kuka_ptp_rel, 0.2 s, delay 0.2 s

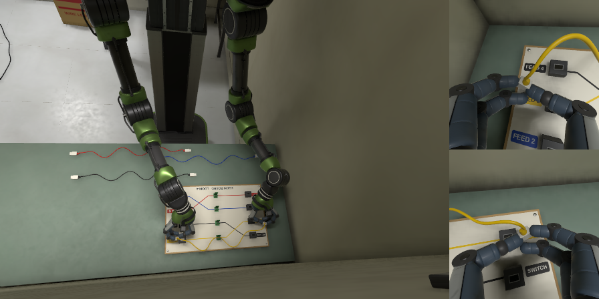R joints -22 26 69 17 -52 95, 729 10 48, 62 -21 -76, -10 -98 18, 1, tips 0 -10 130, 12 15 131, -12 1 127. L joints 21 17 82 40 -76 55, 685 381 47, 62 23 -75, 12 -97 -20, 2, tips 0 11 130, 12 -15 131, -12 -1 127. Torso joints 620. Base. Camera 844 -7 1162, -41 19 -89, 7 98 18

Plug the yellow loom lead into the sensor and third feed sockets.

R: PTP_REL {A1 -0.96, A2 -0.70, A3 -0.32, A4 -1.98, A5 6.16, A6 5.41}
R: GRIP(0.0)
L: PTP_REL {A1 -1.08, A2 -2.84, A3 2.32, A4 3.19, A5 5.55, A6 2.82}
L: GRIP(0.0)
L: SET_index({index_x 0.0, index_y 0.0, index_z 0.9})
L: SET_middle({middle_x 0.0, middle_y -0.3, middle_z -1.2})
